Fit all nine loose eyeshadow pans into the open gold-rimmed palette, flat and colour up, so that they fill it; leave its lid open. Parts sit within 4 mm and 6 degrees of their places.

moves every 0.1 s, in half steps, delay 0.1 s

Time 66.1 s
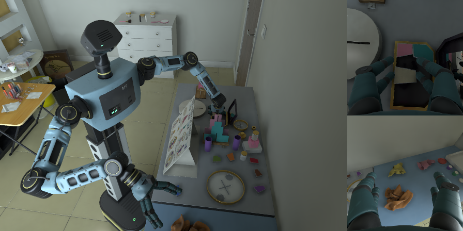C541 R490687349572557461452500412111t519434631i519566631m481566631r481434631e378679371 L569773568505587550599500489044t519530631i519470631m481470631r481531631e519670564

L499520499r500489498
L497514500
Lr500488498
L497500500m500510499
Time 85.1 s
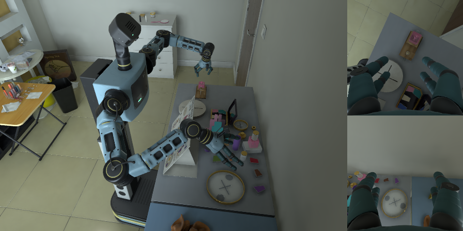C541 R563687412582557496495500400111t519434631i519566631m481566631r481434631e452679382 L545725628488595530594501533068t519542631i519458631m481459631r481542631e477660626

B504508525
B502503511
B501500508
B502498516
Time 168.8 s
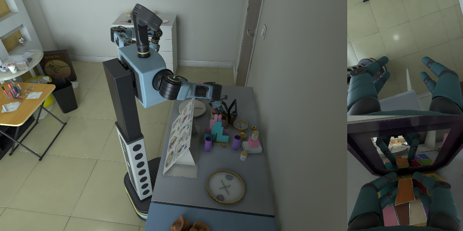C541 R584775566557580484473501404032t519476631i519524631m481525631r481476631e550688511 L452725692471594515547501589068t519542631i519458631m481459631r481542631e403660645

Rt500488500i500512500m500502499r500497499
Rt500485499i500515500m500508499r500491499
Rt500487500m500511500r500489500
Rm500512500r500488500
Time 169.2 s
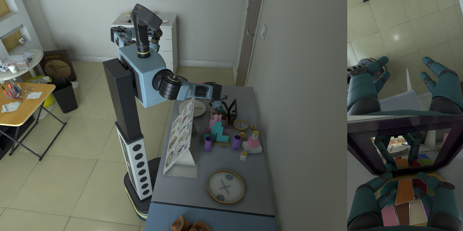C541 R584775566557580484473501404057t519463631i519536631m481530630r481470630e549688511 L452725692471594515547501589068t519542631i519458631m481459631r481542631e403660645

Rt500498500m500509501
Rm500507501
Ri500501500m500503500
Rm500502500
R499488499
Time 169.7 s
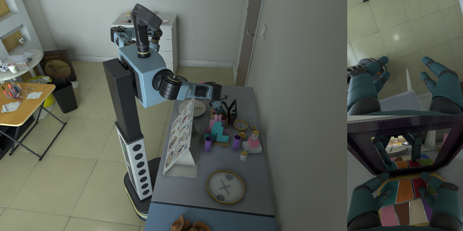C541 R584775566557580484473501404061t519461631i519539631m481539631r481462631e550688511 L452725692471594515547501589068t519542631i519458631m481459631r481542631e403660645

R499470499
R500446497
R501426496e525454489
R496412499
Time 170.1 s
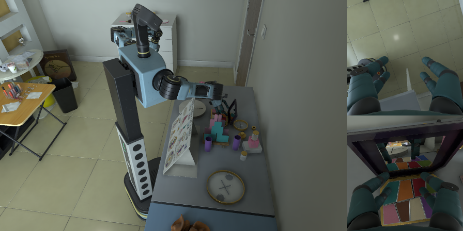C541 R584769566557580484473501404062t519461631i519539631m481540631r481462631e553684509 L452725692471594515547501589068t519542631i519458631m481459631r481542631e403660645

R486402500
R472408506
R456424510
R452450511497502500500
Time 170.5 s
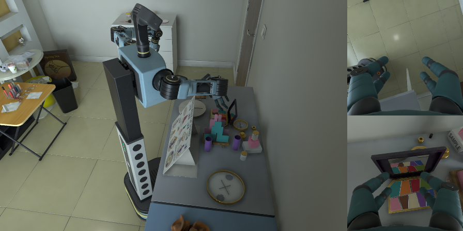C541 R580751568557580485473501404062t519461631i519539631m481540631r481462631e557675506 L452725692471594515546501589068t519542631i519458631m481459631r481542631e403660645

R460472509
R476490504
hold
hold
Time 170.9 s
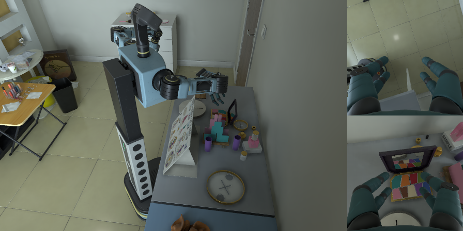C541 R574747569557580483472500404062t519461631i519539631m481540631r481462631e556674508 L452725692471594515546501589068t519542631i519458631m481459631r481542631e403660645

hold
hold
hold
hold
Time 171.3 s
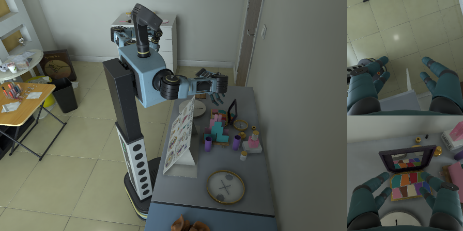C541 R574747569557580483472500404062t519461631i519539631m481540631r481462631e556674509 L452725692471594515547501589068t519542631i519458631m481459631r481542631e403660645

hold
hold
hold
hold
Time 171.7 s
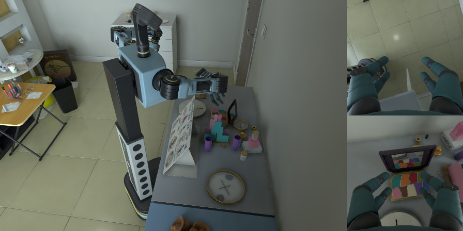C541 R574747569557580483472500404062t519461631i519539631m481540631r481462631e556674509 L452725692471594515546501589068t519542631i519458631m481459631r481542631e403660645

done
